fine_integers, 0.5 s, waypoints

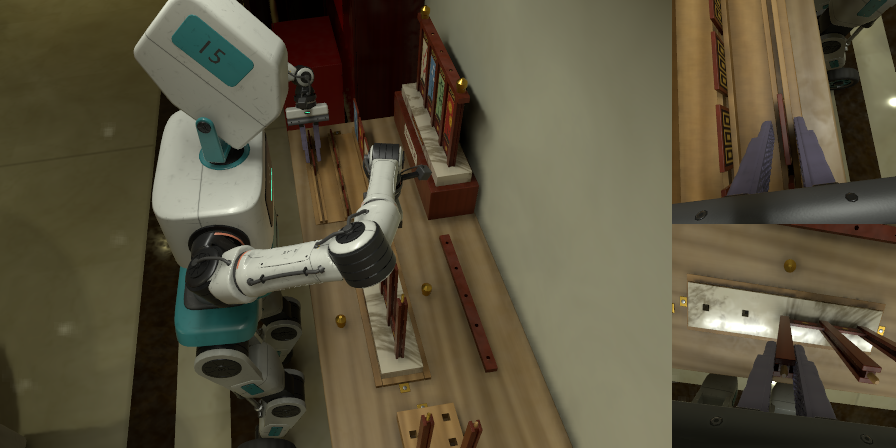R 387 -50 1014, 0 1 -100, 6 -100 -1, 20. L 235 484 806, 3 -43 -90, -100 -6 0, 25. Base. Camera 261 -856 2029, 1 65 -76, 99 -9 -6
38665,-5049,101398,-31350,-965,25,1965,23513,48447,80554,20387,-19129,4675,2481,0,0,0

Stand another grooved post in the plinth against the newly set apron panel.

38667,-5056,100270,-31371,-970,27,3965,23514,48445,80561,20382,-19125,4678,0,-8,-1,-1
